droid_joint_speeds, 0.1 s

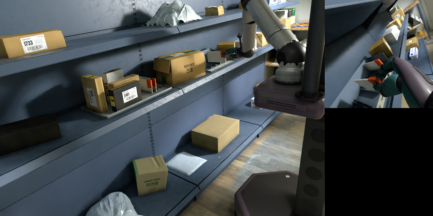R joints 27 50 -19 99 -13 -48 102, 611 -394 898, 96 9 -27, 9 -100 0, 6, tips 14 36 124, 23 57 125, 6 57 125, -10 42 56, -22 42 51. Torso joints 585. Base. Camera -293 1108 1258, 67 -64 -39, -72 -69 -10

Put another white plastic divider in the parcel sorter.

[0.21, 0.38, 0.12, -0.90, -0.21, 0.47, 0.21, 1.00, 0.000, 0.000, 0.000, 0.000, 0.000, 0.000, 0.000, 0.000, 0.000, 0.000, 0.000, 0.000, 0.000, 0.000, 0.000, 0.000, 0.000, 0.000, 0.00]
